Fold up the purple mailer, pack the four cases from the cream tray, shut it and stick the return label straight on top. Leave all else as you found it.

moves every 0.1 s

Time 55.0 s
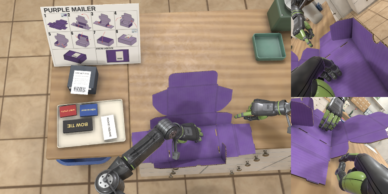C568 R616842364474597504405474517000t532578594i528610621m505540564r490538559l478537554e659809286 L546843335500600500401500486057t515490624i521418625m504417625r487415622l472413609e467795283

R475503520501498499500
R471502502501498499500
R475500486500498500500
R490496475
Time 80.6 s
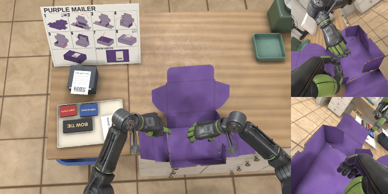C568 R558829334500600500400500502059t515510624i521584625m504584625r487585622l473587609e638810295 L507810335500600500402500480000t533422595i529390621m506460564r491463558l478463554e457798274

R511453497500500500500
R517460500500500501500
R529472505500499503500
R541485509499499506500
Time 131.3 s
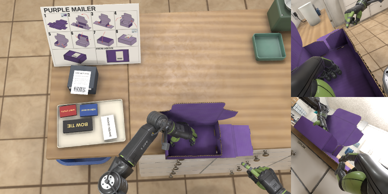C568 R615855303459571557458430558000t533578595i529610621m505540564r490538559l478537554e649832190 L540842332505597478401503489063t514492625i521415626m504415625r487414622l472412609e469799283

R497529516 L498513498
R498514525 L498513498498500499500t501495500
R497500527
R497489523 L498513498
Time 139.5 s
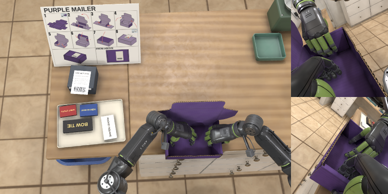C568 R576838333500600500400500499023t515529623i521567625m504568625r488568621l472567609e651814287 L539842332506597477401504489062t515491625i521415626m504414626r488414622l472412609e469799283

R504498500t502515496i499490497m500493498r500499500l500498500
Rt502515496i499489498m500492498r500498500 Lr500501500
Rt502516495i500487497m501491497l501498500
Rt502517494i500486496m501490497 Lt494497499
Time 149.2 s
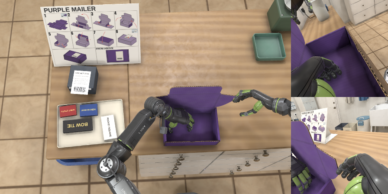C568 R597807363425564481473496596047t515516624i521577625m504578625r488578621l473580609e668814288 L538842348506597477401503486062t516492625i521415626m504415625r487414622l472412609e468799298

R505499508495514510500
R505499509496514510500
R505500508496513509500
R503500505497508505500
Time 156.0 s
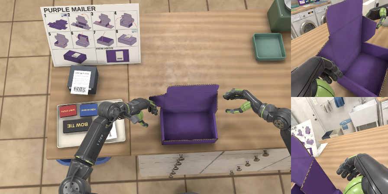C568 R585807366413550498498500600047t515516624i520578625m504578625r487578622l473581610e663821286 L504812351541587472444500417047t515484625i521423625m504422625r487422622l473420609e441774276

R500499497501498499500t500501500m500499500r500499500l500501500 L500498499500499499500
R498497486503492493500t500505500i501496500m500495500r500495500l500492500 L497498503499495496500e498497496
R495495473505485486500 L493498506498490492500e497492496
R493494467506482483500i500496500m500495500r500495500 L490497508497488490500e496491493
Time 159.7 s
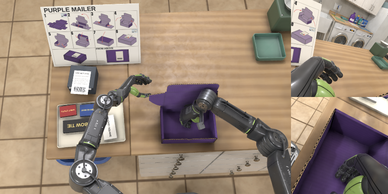C568 R552840353537591482409539514028t515524624i521567625m504567624r487568621l473573610e619794319 L504810384587550501501500400047t515484625i521423625m504422625r487422622l473420609e449767288

Rm500504502r500503501 L509500477
Ri500505501m500506503 L506500470
Rr500504501 L511499470
Ri500506501m500508503r500505501 L519499474e493492488
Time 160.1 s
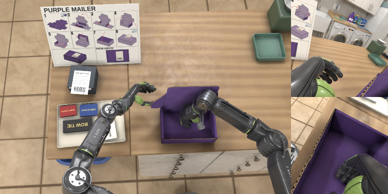C568 R552840353536592483409539514028t515524624i521566625m504566624r488568621l473573610e619794319 L508810373587550501501500400043t515480624i521423625m504422625r487422622l473420609e443765280

Ri500507501 L525499479t500501500r500503500l500503500e498490495
Ri500508501m500510504r500506502 L530499487t500497500i500503500m500501500
Rr500506502 L532500494t501490498i500506499m500503499r500506500l500506500
Ri500509502m501511504r500507502 L529500500t503480495i499512498m500507499e510494515
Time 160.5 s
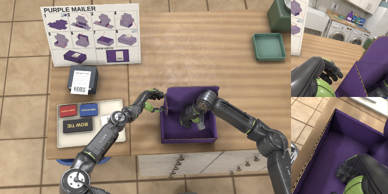C568 R552840353536592483409539514029t515524624i521568625m504567624r488569621l473573610e619795319 L518810367587550501501500400036t514475624i521425625m504423625r487425622l473423609e444761280

Rm500511504 L523499504t504470490i499518496m500510498r500505500l500505500
Rm500512504 L516499505t504473490i499515496m500510498r500504500
Ri499508501r499507501 L510499503t503479492i500516496m500509498r500505500l500505500
Rm500512503 L506498502i500516496m500507499r500506500l500506500
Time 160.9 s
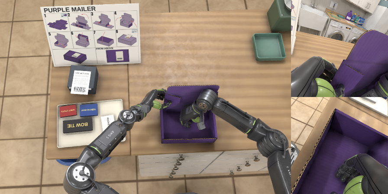C568 R552840353536592483409539514030t515524624i521569625m504567625r488570622l473573610e619794319 L525810368587550501501500400003t516453618i520437623m504435623r487431622l473428609e447760284

Ri499509501m500513503 L505498502t501490496i500515496m500506499r500506500l500506500
L506498502t502487495i500516495m500506499r500505500l500505500
Ri500509502m500514504 L506499502t502485494i500516495r500504500l500504500
L506499501t502483493m501506499r500503500l500504500
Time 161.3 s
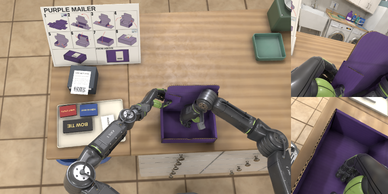C568 R552840353537592483409539514030t515524624i520569625m504568625r487570621l473573610e619794319 L525810369587550501502500400001t516455619i521439624m504438623r487437622l473435609e447760285

Rm500515504 L506499500t502483492i499517494m501506498r500503500
L507499500t502482491i499518493m501507497r501506498l500503500
Ri501510501 Lm500508497r501506498
Rm500516503 L507499500
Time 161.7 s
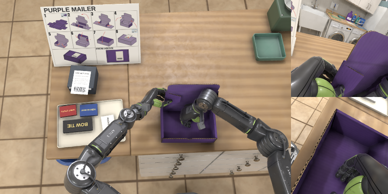C568 R552840353537591483409539515030t515524624i520569625m504568625r487571621l473573610e619794319 L525810370587550502502500400000t515455620i520440624m504439624r488439622l473439609e447760285

L507499500
Rr499505502
Ri501510501m500517503
Rm500517504
hold
Lt502486494i500514496m500506498r500504499
Rr500505501 Lt500495498i500505499m500502499r500501500
L506500498t500501500i500499500m500499500r500499500l500499500
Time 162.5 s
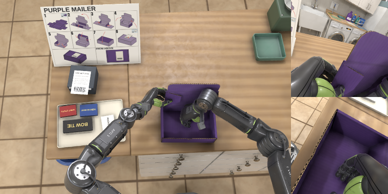C568 R552840353537592483409539515031t515523624i521570625m504569625r487571622l473573610e619794319 L525810370587550502502501400002t515455620i520439625m504439624r487439622l473439609e448760285

L506500497t500503500i500497500m500497500r500497500l500496500
R502506496m499517503 L505500496t501500500i500500499m501500500r500500499l500499500
R503488493501500498500r500504501 L501499496t500501500i500499500m500499500r500499500l500498500
R503467488503500498500i501507501m499516503 L497499496t500512502i500491500m500491500r501492499l500490500
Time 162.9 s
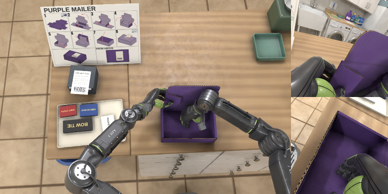C568 R553836352537591485410540515042t515523624i521578626m503583628r487575623l473573610e620794319 L526810369587550501501500400008t515459621i520436624m504436624r487436622l473437609e447760285

R503453482505504502500i500498500m500505501r500498499 L495498494t500525503i501481501m500484501r500483499l500487501
R506450476506508506500i500493499m500489498r500496499 L492497493t500530502i501482500m500483500r500484499l500487500
R511454475507511508500i499492499m501485497r500496499 L485497493t501522501i501492500m500493500r500491500l500491500
R515459478506512509500 L477497494t500508500i501501500r500499500
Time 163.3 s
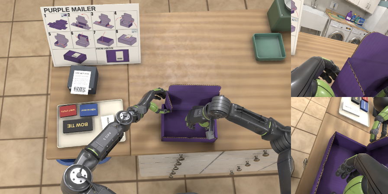C568 R555816343527596490409529530034t515523624i521572625m504574626r487571622l473573610e630789320 L521809367587550501501500400053t515488623i521419625m504420625r488420621l473421610e445759281

R524472483503515512500m500494499 L465496495t500498501m500502501
R533484487501518515500 L457496495500500501500t500504501i500494501m500493501r500493500l500491500
R539490489501519517500m500499500 L454494492500500502500l500493500
R541491490501519517500 L458492489500500504500
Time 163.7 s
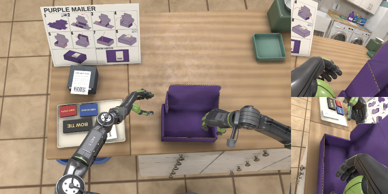C568 R568809338501599490416507554032t515524624i521570625m504570625r487571622l473573610e650794313 L502808365586552501501500400061t515491624i521415626m504415626r488415621l473413610e440758273

R541492492501519517500 L474494492l500498499
R541492495501518516500
R546492500502511515500
R551491504503503514500
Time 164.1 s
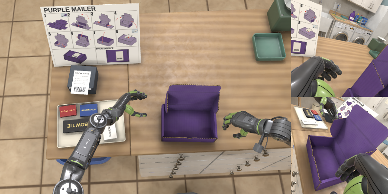C568 R587805337476597496430486570032t515524624i521570625m504570625r487571622l473573610e673798295 L497807363585553501501500400063t515492624i521414626m504414625r488414621l473411609e439757270

R552490507503499513500 L501499499
R549490509503499512500
R530494506502500508500
R510498502
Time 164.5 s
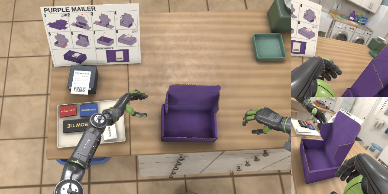C568 R603802339463593499432473568032t515524624i521570625m504570625r487571622l473573610e687795277 L498807363585553501501500400063t515492624i521414626m504414625r488414621l473411609e439757270

hold
hold
R500499499
hold
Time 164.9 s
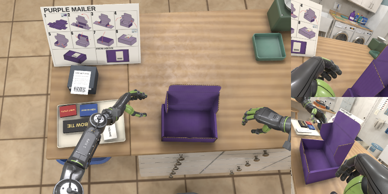C568 R602802340464593499432474568032t515524624i521570625m504570625r487571622l473573610e687795277 L497807363585553501501500400063t515492624i521414626m504414625r488414621l473411609e439757270

hold
L501498498
hold
hold
hold
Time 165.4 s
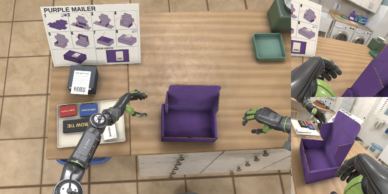C568 R602802340464593499432474568032t515524624i521570625m504570625r487571622l473573610e687795277 L498807363585553501501500400063t515492624i521414626m504414625r488414621l473411609e439757270

L500499500
L500498501501500500500
L498496504504499500500
L496493507507497501500
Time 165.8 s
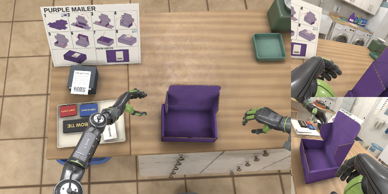C568 R603802340464593499432474568032t515524624i521570625m504570625r487571622l473573610e687795277 L497806365585553504502504400063t515492624i521414626m504414625r488414621l473411609e439758270

L494491510509496501500
L491490513510494502500e499505499
L487489516512492503500e499505499
L483488518513491504500e498508497
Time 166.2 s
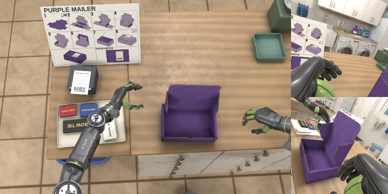C568 R602802340464593499432474568032t515524624i521570625m504570625r487571622l473573610e687795277 L492802372581554521511520403064t515492624i521414626m504414625r488414621l473411609e438760269

L478488519513489506500e498509498
L472489519513486507500e497510495
L467490517512485509500e497511495
L462493515510484511500e497511494
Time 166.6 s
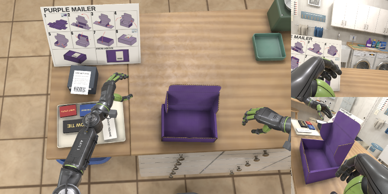C568 R602802340464593499432474568032t515524624i521570625m504570625r487571622l473573610e687795277 L479798382568557546526540412064t515492624i521414626m504414625r488414621l473411609e437764267

L457495512507482512500
L453499508503482513500
L450503503500482515500e496509492
Re499501501 L449506498497483516500e497512490
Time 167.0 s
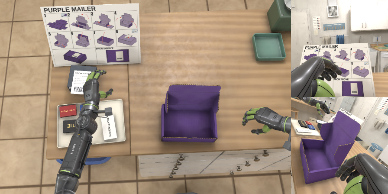C568 R602802340464593499432474568032t515524624i521570625m504570625r487571622l473573610e687795277 L457799386540567563539549422064t515492624i521414626m504414625r488414621l473411609e435768263

Re499500501 L451511491492485515500e497512489
L452513485489488515500e497508488
L456515480486491514500e498507488
L461516476484494513500e498506489
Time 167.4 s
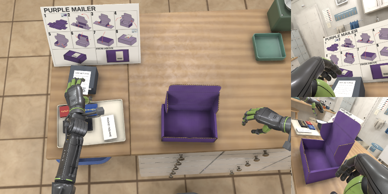C568 R602802340464593499432474568032t515524624i521570625m504570625r487571622l473573610e687795277 L436806379515583554542544421064t515492624i521414626m504414625r488414621l473411609e434772258

L467515472483497512500e498505489
L473515470483500510500e498504489
L479513470483503508500e499504490
L484510470484506507500e498501492
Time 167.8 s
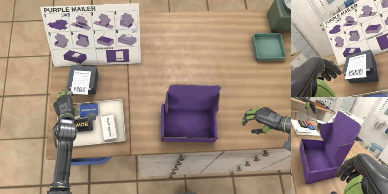C568 R602802340464593499432474568032t515524624i521570625m504570625r487571622l473573610e687795277 L424813366503595531536528411064t515492624i521414626m504414625r488414621l473411609e433774253

L489507470485508506500e499500490
L493504472486509504500e499501492
L496503474488510503500e499499494
L497501477490510502500e500501494
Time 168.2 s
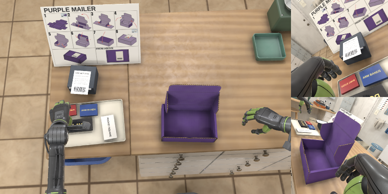C568 R602802340464593499432474568032t515524624i521570625m504570625r487571622l473573610e687795277 L420816353500599512522512403064t515492624i521414626m504414625r488414621l473411609e432774249

L499499481492509501500
L500499484494508501500
L501498487496507501500
L501498491497505500500
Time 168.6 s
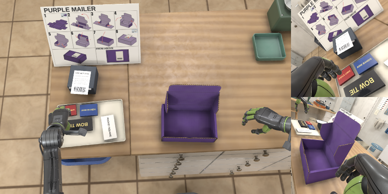C568 R602802340464593499432474568032t515524624i521570625m504570625r487571622l473573610e687795277 L420816347500600504510504401064t515492624i521414626m504414625r488414621l473411609e431773246

L501498495498502500500
L502498498499501500500
hold
L501498499
hold
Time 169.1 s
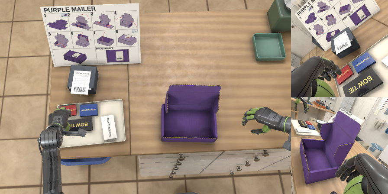C568 R602802340464593499432474568032t515524624i521570625m504570625r487571622l473573610e687795277 L420816346500600503509502400064t515492624i521414626m504414625r488414621l473411609e431773246

L501501499
L503516505
L505533511500499500500
L505542514
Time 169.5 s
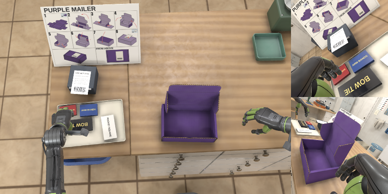C568 R602802340464593499432474568032t515524624i521570625m504570625r487571622l473573610e687795277 L421826350500600502509502400064t515492624i521414626m504414625r488414621l473411609e432775249

L504542513
L503537507
L502531502
L501521499
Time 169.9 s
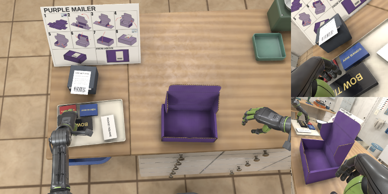C568 R602802340464593499432474568032t515524624i521570625m504570625r487571622l473573610e687795277 L422841353500600502509502400064t515492624i521414626m504414625r488414621l473411609e433781253

L501513499
L501505499
Lt500494500i500502500m500505500r500505500l500505500
Li500510499l500506500
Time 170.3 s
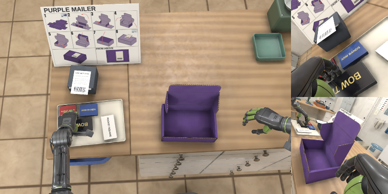C568 R603802340464593499432474568032t515524624i521570625m504570625r487571622l473573610e687795277 L422842353500600502510502400062t515493624i521415626m504416626r488416621l473414609e434782254

L500505499m500505499r500505500l500506500
Li500504500m500505500r500505500l500506500
Lt500494500i500502500m500505500r500505500
Li500500501
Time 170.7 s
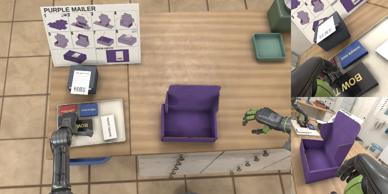C568 R603802339464593499432474568032t515524624i521570625m504570625r487571622l473573610e687795277 L422842353500600502510502400055t515492624i521422625m504422625r488422621l473421609e434782254

Li500503500m500500499
Lt501487499i500506499m500501499r500505500l500504500
Lt501479498i500510498m500503499
Lt502476497m500504499
Lt501475498i500510499m500505500r500502500l499502500
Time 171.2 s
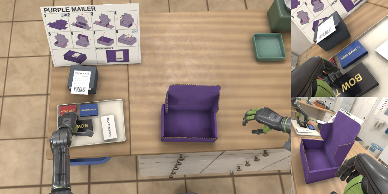C568 R603802339464593499432474568032t515524624i521570625m504570625r487571622l473573610e687795277 L422842352500600502510502400051t515491624i521425625m504424624r488425622l473425609e434782254

Ll499502500
Lt501476497i500511498r500503499
L500505501t501475497m500505499l500502500
Lt501476497
Lt501477497i499510498m500504499r500502500
L500505501
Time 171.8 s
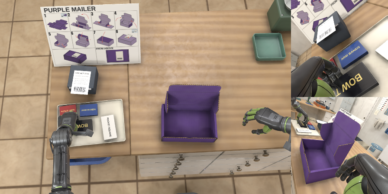C568 R603802339464593499432474568032t515524624i521570625m504570625r487571622l473573610e687795277 L422842353500600502510502400051t515491624i521425625m504425625r487425621l472428609e434782255

hold
hold
L501486500
L501469500
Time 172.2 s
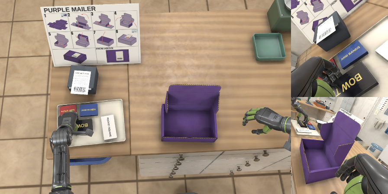C568 R603802340464593499432474568032t515524624i521570625m504570625r487571622l473573610e687795277 L422841353500600501509501400050t515490624i520425625m504424625r487425622l472428609e434782255

L502457499
L508458497t500479498
L517466495i500510499
L527474495500501500500
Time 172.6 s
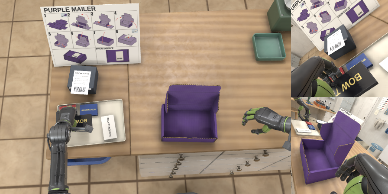C568 R602802340464593499432474568032t515524624i521570625m504570625r487571622l473573610e687795277 L425825352500600503510503400050t515490624i520424625m504424625r487425622l472428609e433777252

L538484494
L546491493500502500500
L550495492t499482498
L551496492500502500500i500510498
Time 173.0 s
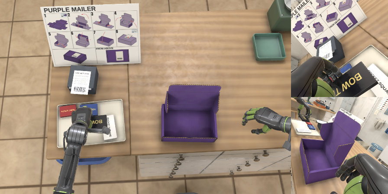C568 R602802340464593499432474568032t515524624i521570625m504570625r487571622l473573610e687795277 L443821350500600503508503400050t515489624i521424626m504424625r487424622l472428609e432776249

L551496492500502500500t499483498
L552496492500502500500
L551496492500502499500t499482498
L552496492500502499500t499481498
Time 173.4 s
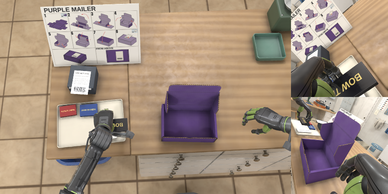C568 R602802340464593499432474568032t515524624i521570625m504570625r487571622l473573610e687795277 L465820346500600503505503400051t515490624i521424625m504424625r487424622l472428609e433777252

L551496492500502500500t500480498
L551496491e506507523
L551496490499502500500
L550496489499502500500
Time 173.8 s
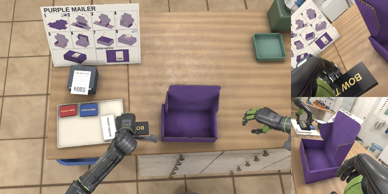C568 R602802340464593499432474568032t515524624i521570625m504570625r487571622l473573610e687795277 L487818342499600503503503400051t515489625i521424625m504424625r487424622l472428609e435781261

L550497488500502500500
L550497488500502500500
L550497490500502500500
L550497493500502500500
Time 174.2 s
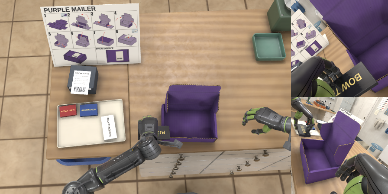C568 R602802340464593499432474568032t515524624i521570625m504570625r487571622l473573610e687795277 L509817338499600503500503400051t515489625i521424625m504424625r487424622l472428609e443786276

L550498496499502499500e531509542
L550499500499502499500e535507542
L548500506e538506540
L546502512500501500500
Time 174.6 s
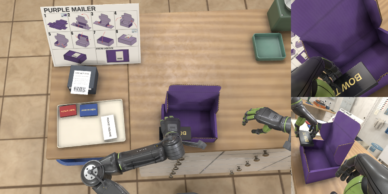C568 R603802340464593499432474568032t515524624i521570625m504570625r487571622l473573610e687795277 L530817338500600502498502400051t515489625i521424625m504424625r487424622l472428609e458790293

L541504521
L535506527
L520504519
hold
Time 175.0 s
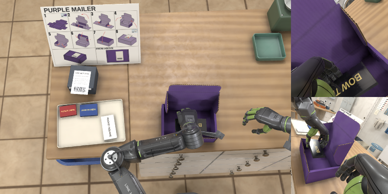C568 R603802340464593499432474568032t515524624i521570625m504570625r487571622l473573610e687795277 L545820347500600502497502400051t515489625i521424625m504424625r487424622l472428609e472792303

L498499499
hold
hold
hold
